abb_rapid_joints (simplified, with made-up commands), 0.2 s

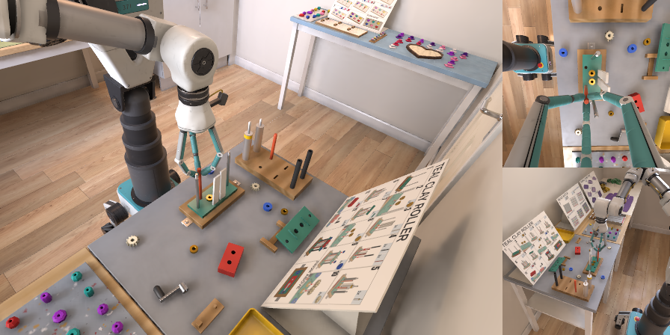R joints 126 42 -120 134 102 -68 113, 452 -115 131, 1 2 -100, 87 -50 0, 6, tips 0 -9 198, 8 4 199, -8 5 199. Torso joints 308. Base. Camera 835 -450 637, -41 60 -69, 76 64 10
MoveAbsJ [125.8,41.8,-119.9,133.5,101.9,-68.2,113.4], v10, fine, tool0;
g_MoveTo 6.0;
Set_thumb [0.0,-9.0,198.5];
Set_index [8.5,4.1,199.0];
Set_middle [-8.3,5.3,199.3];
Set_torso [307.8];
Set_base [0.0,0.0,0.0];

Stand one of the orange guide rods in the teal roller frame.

MoveAbsJ [125.6,41.7,-120.1,133.6,101.6,-68.0,113.5], v20, fine, tool0;
g_MoveTo 0.0;
Set_thumb [0.0,-5.2,197.4];
Set_index [2.3,1.8,196.9];
Set_middle [-0.7,1.6,196.8];
Set_base [0.1,0.0,0.0];
